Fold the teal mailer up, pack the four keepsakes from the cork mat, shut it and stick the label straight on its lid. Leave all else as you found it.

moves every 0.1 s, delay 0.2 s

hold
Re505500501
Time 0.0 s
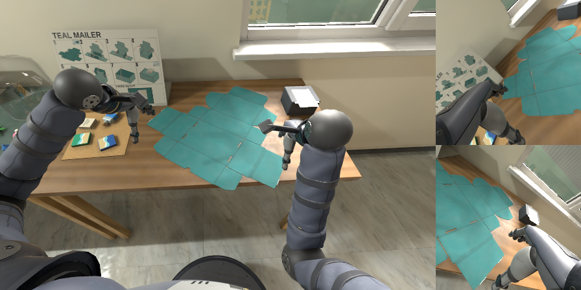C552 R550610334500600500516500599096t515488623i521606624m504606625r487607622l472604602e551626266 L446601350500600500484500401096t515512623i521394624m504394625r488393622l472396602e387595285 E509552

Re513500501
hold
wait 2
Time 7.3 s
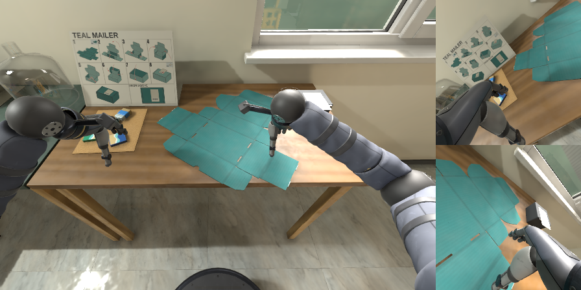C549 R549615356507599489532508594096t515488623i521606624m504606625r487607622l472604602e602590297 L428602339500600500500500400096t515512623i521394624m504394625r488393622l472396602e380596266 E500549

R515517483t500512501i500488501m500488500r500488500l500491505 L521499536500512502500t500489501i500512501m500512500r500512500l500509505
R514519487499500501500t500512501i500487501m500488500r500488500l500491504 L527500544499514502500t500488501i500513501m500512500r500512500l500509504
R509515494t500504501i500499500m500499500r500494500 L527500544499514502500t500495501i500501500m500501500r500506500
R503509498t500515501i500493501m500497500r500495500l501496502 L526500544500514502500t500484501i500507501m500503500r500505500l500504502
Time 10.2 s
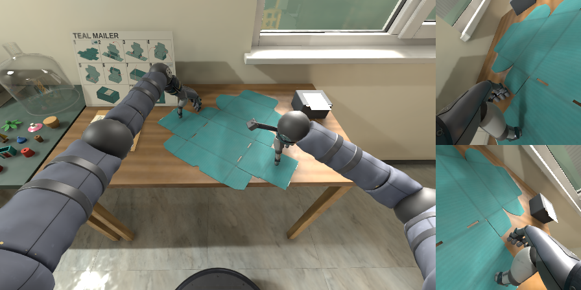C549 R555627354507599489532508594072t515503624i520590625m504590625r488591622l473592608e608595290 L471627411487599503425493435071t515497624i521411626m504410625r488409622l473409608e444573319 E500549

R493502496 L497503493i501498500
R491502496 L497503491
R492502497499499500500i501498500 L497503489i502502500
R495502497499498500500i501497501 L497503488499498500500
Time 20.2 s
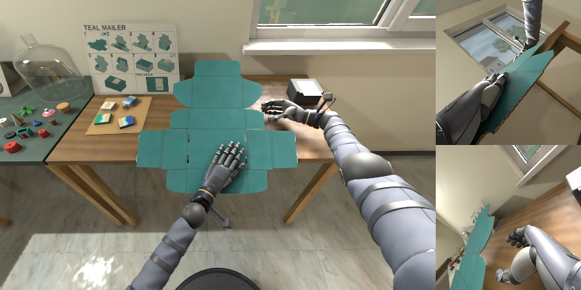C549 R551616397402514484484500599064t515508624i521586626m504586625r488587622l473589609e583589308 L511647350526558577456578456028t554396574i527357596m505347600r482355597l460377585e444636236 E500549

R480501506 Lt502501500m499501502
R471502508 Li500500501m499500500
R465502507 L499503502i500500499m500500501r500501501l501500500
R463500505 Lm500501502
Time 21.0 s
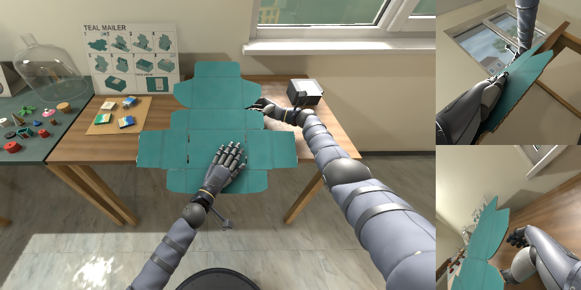C549 R527616400402514484484500599064t515508624i521586626m504586625r488587622l473589609e575596307 L511647350526558577456578456029t556396574i526357598m504346602r482355598l461377585e445636236 E500549

R493491499e507506494 L499501499493499501500i501499498m500499499r500500499e469498521
R498493498500501500500 L498500497487499502500i501499498m500499498r500501501
R500496498500501500500 L497501494482499503500i501499497r500501501
R500500497t501499500 L497502492479499503500t499499500i501499497m500501501
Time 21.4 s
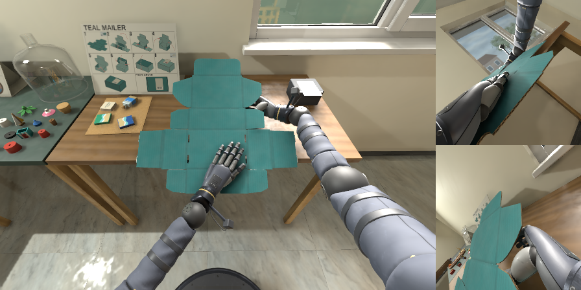C549 R524612399402514485485500599063t514508624i521586626m504586625r488587622l473589609e576599304 L511646349525565572456574449030t556397575i526357598m504345601r483354596l460377585e434635243 E500549

R500503496500501499500 L497503492478499503500i501499497m500501500
R500505495 L497503493478499504500i501499497m500502502
R500505494500501498500t502496500 L497505494478499504500t501500500i501499497
R500504492500501497500t503495500 L497506495479499504500t501500500i501498496m499503503r499504505l500502502
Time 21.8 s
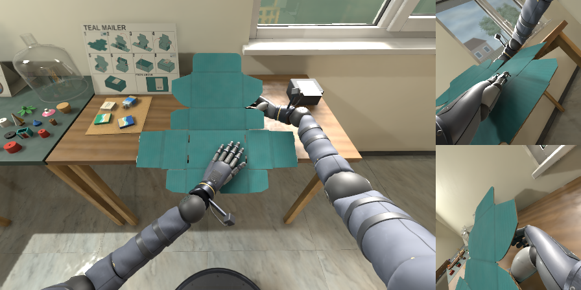C549 R524613398402515486486500599061t513511625i521586626m504586625r488587622l473589609e578601302 L511644344523581554455558432031t555396575i527356597m505344599r483352594l460376584e422631257 E500549

R500502487500501497500t504493500 L498507496481500504500i501497494m499504504r499505506
R500499482500503495500 L498508497485500504500t501500500i500497494m499505504r498506507
R500497477500504494500t504492499 L498508498489500503500t499500500i501496493m499505505r499506507l500502502
R499496474501503493500t505492499 Li500498496m499505504r499507508l500502503
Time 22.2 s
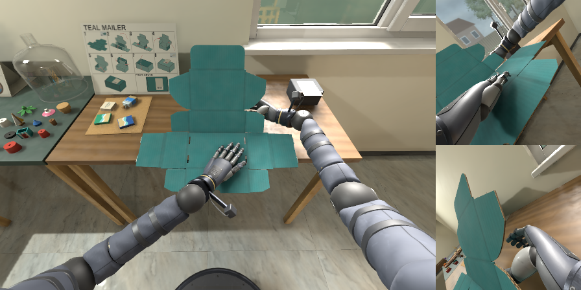C549 R524614393403521488488500599061t513510625i521586626m504586625r488587622l473589609e584606296 L510643341521590539453544423033t557397575i527354594m505343598r483352593l460376584e421628263 E500549

R498498474501501493500 Lt497499500i499503504m499507506r499508509
R498501475500501494500 Lt498499500i499503505m499506506r499508509
R499504478500500495500t502495500 Lt498499500i499503505l500501501
R500506482500500496500 Lt501500500i500502503m499500500
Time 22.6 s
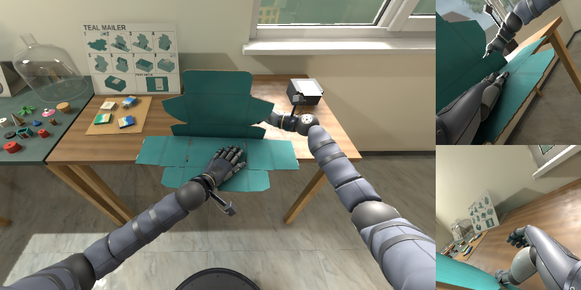C549 R524614382405530492491500600065t517506624i521586626m504586625r488587622l473589609e594610286 L510644341521591535452541422030t555396575i527355594m505347600r483355597l460378586e421628265 E500549

R500506487500500497500t500496500e511499491 Lm499504505
R499505492t499496500e507499495 Lm499500501
R500503497t498497500 Lt499500500m499504506r498506506l500500499
Rt497497500 Lt501500500i500502502m499502503
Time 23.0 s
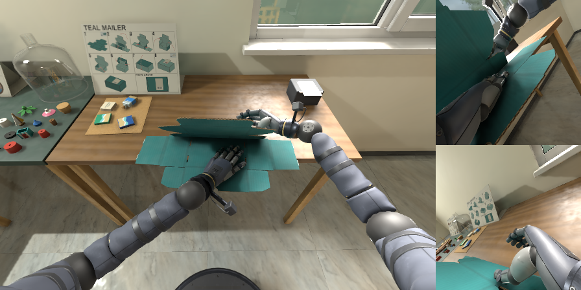C549 R524616376406534492491500600066t518506624i521586626m504586625r488587622l473589609e599610282 L510644341520591535452541422030t556396574i527355596m504346600r483355598l460378586e421628265 E500549

R500501500 Lt500500499m499504504
Rt496498500 Lt501500500m499506506l500499499
Li500502502m499505505
Rt496499499 Lm500504505
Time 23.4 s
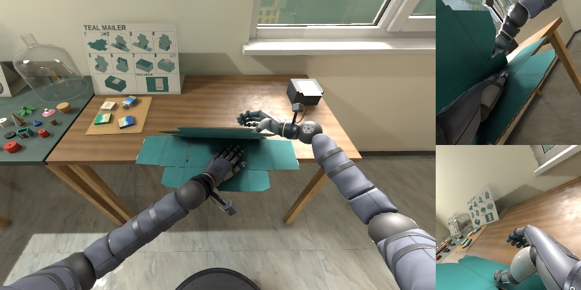C549 R524616376406534492491500600066t518506625i521586626m504586625r488587622l473589609e599610282 L510644341521591535452541422030t556396574i527356596m504347601r482356598l460378585e421628265 E500549

Rt495499499 Lt499500500
Li500502503
Lm500506506r498505505
Rt496499500 Lm500505506
R500500502 Li500502502m500505506r498504505
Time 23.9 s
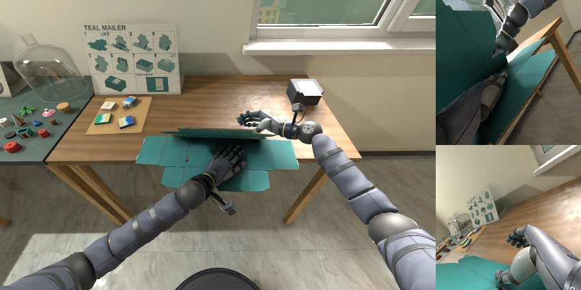C549 R524616376406534492491500600065t516506624i521586626m504586625r488587622l473589609e599610282 L510644341521591535452541422029t555396574i527356596m504347602r482356598l460377585e421628265 E500549

R500499505 Li500501501m500505506
R500497510 Lr499504504
R500495514t500505500i500495500m500495500r500495500l500495500 Li500502502r499505505
R500494518t501505500i500491500
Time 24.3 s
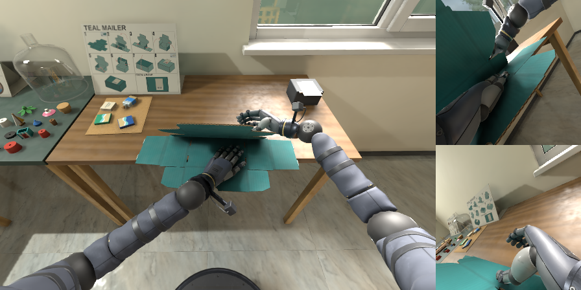C549 R524615378406534491491500600065t514507624i521586626m504586625r488587622l473589609e598610283 L510644341521591535452541422030t555396574i527356597m504347602r482356599l460377585e421628265 E500549

R500496519t501505500i500496500m500495500r500495500l500496500 Lr498504504
R501498521t501504500i500496500m500495500r500495500l500496500
R503502521t501504500l500496500 Lr498503503
R506506519t501505500i500496500m500499500r500497500 Lm500505505
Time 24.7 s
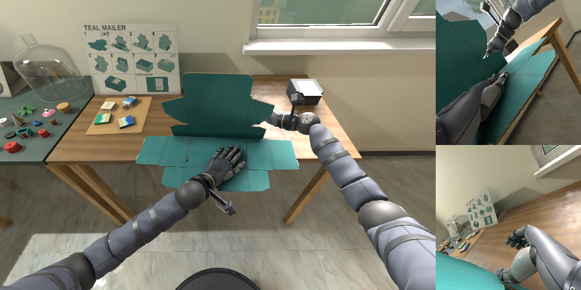C549 R524614386406534491491500600052t515513624i521580626m504580625r488581622l473583609e594607290 L510644341521591535452541422029t555396574i527357597m504347602r482356598l460377585e421628265 E500549

R511509516500501498500t501516498i500490499m500496499
R518509512500501494500t500501500i500500499m500499500
R523509508501502488500i500502500
R527508505501504481500t499491501 L498505501r498503503
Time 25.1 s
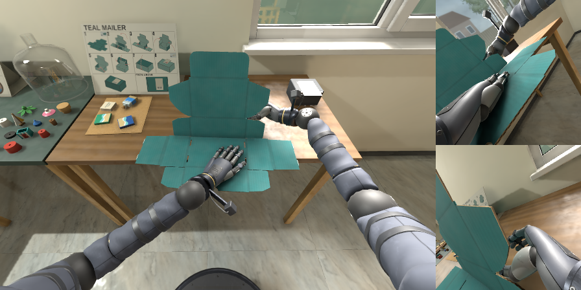C549 R529617392408538492491500600035t516524623i521572625m504576625r488578622l473580609e591604294 L510644341521591535452541422029t555396574i527357597m504347602r482356598l460377585e421628265 E500549

R527506502501504477500t500496500 L498501501
R523504501501503478500 L497493502495500502500
R517503500501503483500 L494482505494503503500r499502502
R510501500501502490500 L488470510493508505500i500499500r500500499
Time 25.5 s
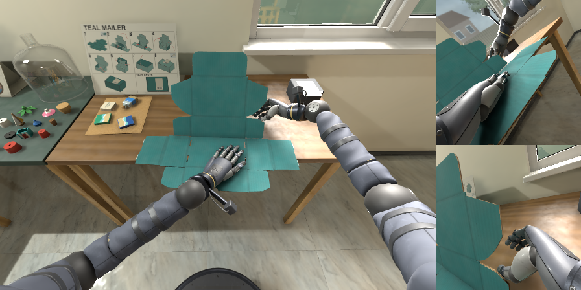C549 R541620394423564497496500600046t515516624i521577626m504577625r488578622l473580609e599598294 L510642341520592533452539421028t555396574i527358598m505349604r481357600l460377585e420627266 E500549

R504501500500500495500 L484461514492513507500i500499499m500498498r501498497
R501500500 L480456517490517509500i500499499m500496496r501497497
R500500500500500500500 L477454519489519510500m500496496
L477455519489519510500i500501500m500497497
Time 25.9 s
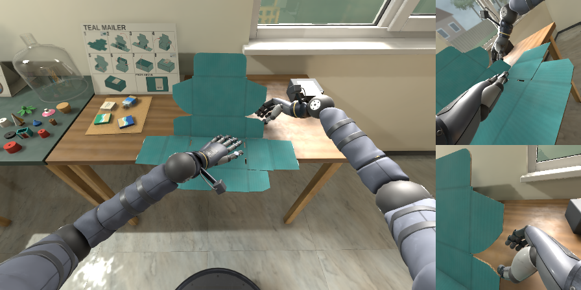C549 R544621394430571498498500600046t515516624i521577626m504577625r488578622l473580609e601596294 L503628346515597520435525428027t555396574i527358600m504349605r481356598l460377585e413614284 E500549

L482463516491516508500r501500500
L489476510494510504500i500501500
L495489504497505502500i500495494
hold
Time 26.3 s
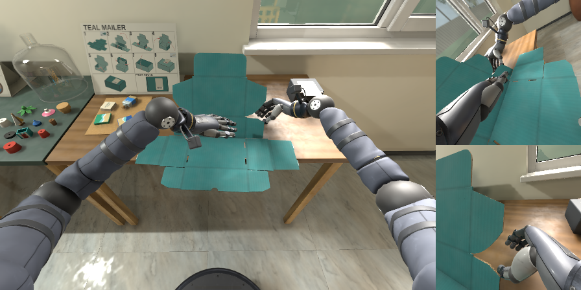C549 R544621394429571498498500600046t515516624i521577626m504577625r488578622l473580609e601596293 L495612352507600505419508443027t555396574i526362603m504346602r482355597l460377585e410598298 E500549

hold
L500500500
Li500501500
Lt502501500i500502501
Lt516514509i499507507m500505505r500501501
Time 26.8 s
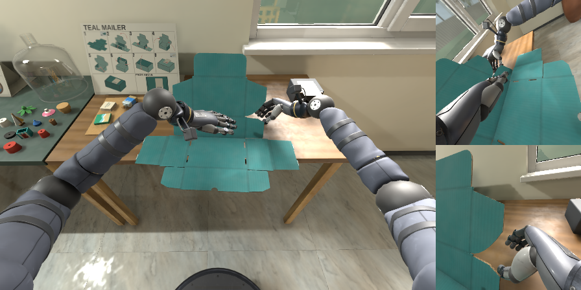C549 R544621394429571498498500600046t515516624i521577626m504577625r488578622l473580609e601596294 L495612352506600504418507444029t555396574i526359600m504346602r483355597l460377585e410597298 E500549

Lt523541526i497517513m500518514r501508509l501502503
Lt506571542i496526517m500534520r503519516l505507509
Lt466589543i496525514m500534517r504525518l509513514
Lt445577525m500529509r504528515l510515514
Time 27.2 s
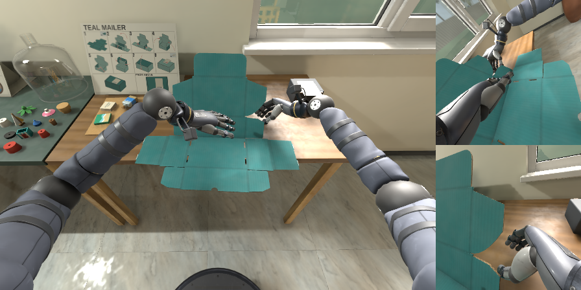C549 R544621394429571498498500600046t515516624i521577626m504577625r488578622l473580609e601596294 L495612352506600504418507444039t575420590i524374614m504358612r483360603l461378586e410597298 E500549

Lt451548507r502520509
Lt476524498i500499500l503506504
Lt492509497
L492500500499498500500t494493500i500506500m499507500r500508500l501504503
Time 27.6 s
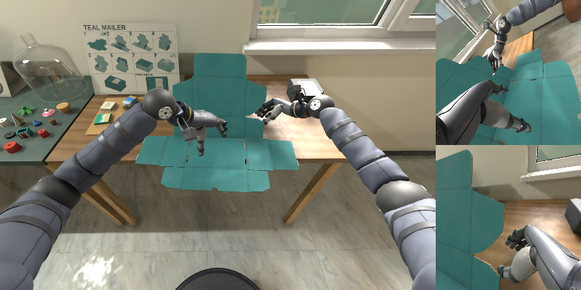C549 R544621394429571498498500600046t515516624i521577626m504577625r488578622l473580609e601596294 L495612352506600504418507444096t521509624i521396625m505393625r487392621l471396602e410597298 E500549

L473500501498492501500t495487501i500514501m499513500r500512500l501509504
L457501502497486502500t496486501i500513500m500513500r500511500l501509504
L452501502497484503500i500505500m500506500r500505500
L452501502497484503500t500495500r500505500l500502501
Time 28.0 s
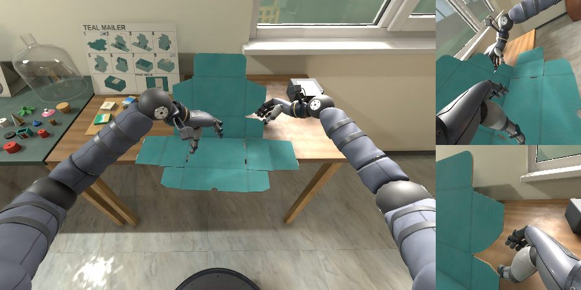C549 R544621394429571498498500600046t515516624i521577626m504577625r488578622l473580609e601596294 L484612353504600502424504435079t515501624i521408625m504405625r487404622l472405607e404597295 E500549

L452501503497485502500t500488499i500516500m500517500r500517500l500514502
L453502505497485502500t500495498i500509500m500510500r500510500l500507501
L456503509497484503500t500504499i500498500m501500500r500499500l500497499
L462506516497484503500m500492500
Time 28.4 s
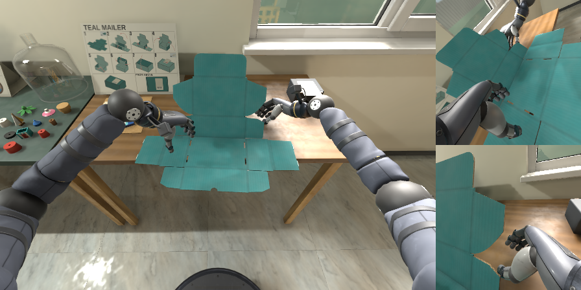C549 R544621394429571498498500600046t515516624i521577626m504577625r488578622l473580609e601596294 L466612354501600499439500421060t515491625i521417626m504415625r487415622l473415609e393594287 E500549

L472510527497485503500t500506500
L482515533497486502500
L491519531498489502500
L497521524499492502500
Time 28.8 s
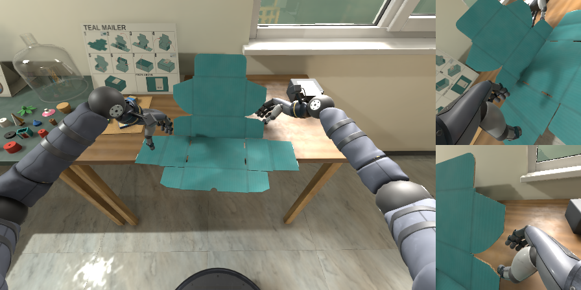C549 R544621394429571498498500600046t515516624i521577626m504577625r488578622l473580609e602596294 L451616362498600494459494409072t515497624i521410626m504410625r487410622l472408608e393593288 E500549

L501521514
L503519504500498500500
L502513497
L502507494
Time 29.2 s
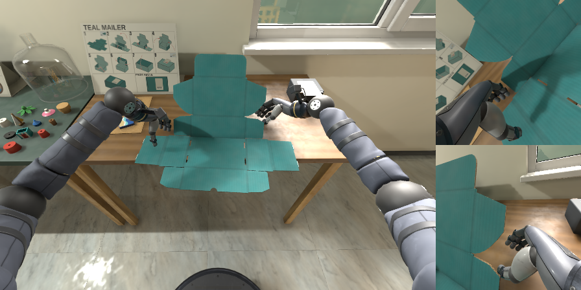C549 R544621393429571498498500600046t515516624i521577626m504577625r488578622l473580609e601596293 L450625371497600491469491405072t515497625i521410626m504410625r487410622l472408608e397596290 E500549

L502504492
L502503491
L501502492
L500499495i501501500
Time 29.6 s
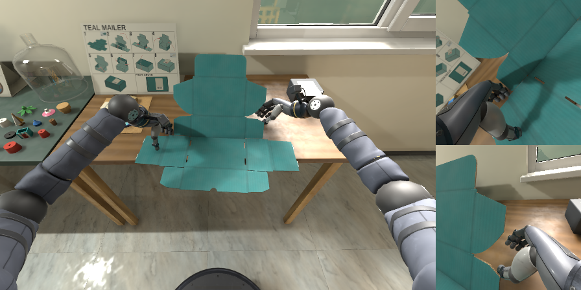C549 R544621394429571498498500600046t515516624i521577626m504577625r488578622l473580609e601596294 L451627368498600493470492405073t515497625i520409625m504409625r487410622l472408608e396597288 E500549

L499494498
L502487499500501501500
L508482496500503500500e499491506
L515481492501508500500t500494500i500507500m500507500r500506500l500509501
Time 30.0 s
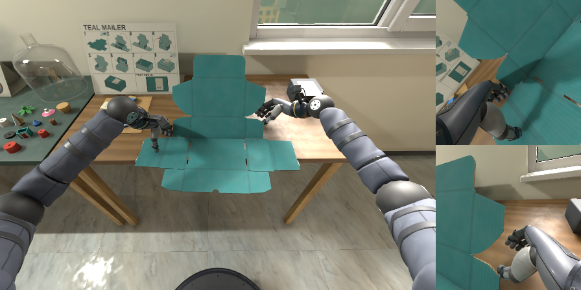C549 R544621394429571498498500600046t515516624i521577626m504577625r488578622l473580609e602596294 L451624367497600492469492405072t515497624i521410625m504410625r487410622l472408608e396596288 E500549

L522483486502515500500t500499500i500501500m500501500r500505500l500505501
L527486483502521500500t501488500i499506500m500503500r500505500l500504501
L529490485503526500500t500496500i500505500m500505500r500504500l500504500
L531493488504529500500i500505500m500505500r500505500
